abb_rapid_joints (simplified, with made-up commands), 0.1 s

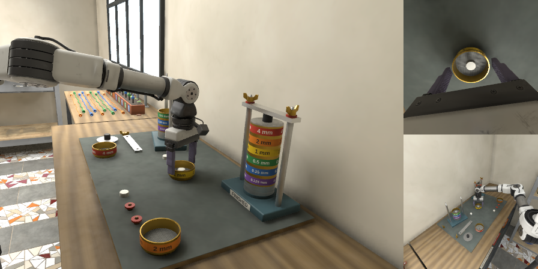R joints 51 100 -105 81 -78 77 -107, 820 -125 909, 0 0 -100, -71 -70 0, 92. Torso joints 675. Base. Camera 698 -916 1264, 21 93 -30, 98 -20 5
MoveAbsJ [51.0,99.7,-105.1,80.9,-77.7,76.8,-107.4], v10, fine, tool0;
g_MoveTo 92.2;
Set_torso [674.8];
Set_base [0.0,0.0,0.0];

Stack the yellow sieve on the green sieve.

MoveAbsJ [50.9,98.9,-105.8,80.9,-78.4,76.0,-107.2], v80, fine, tool0;
